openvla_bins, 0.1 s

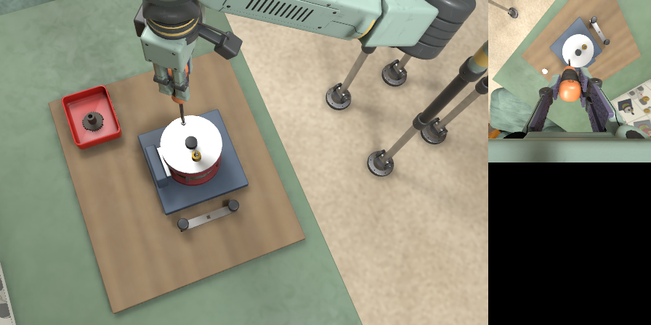R -94 -127 747, -7 32 95, -33 89 -32, 31. Base. Camera 1752, 7 -32 -95

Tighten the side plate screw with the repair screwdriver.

128 127 128 130 114 86 1 128 128 128
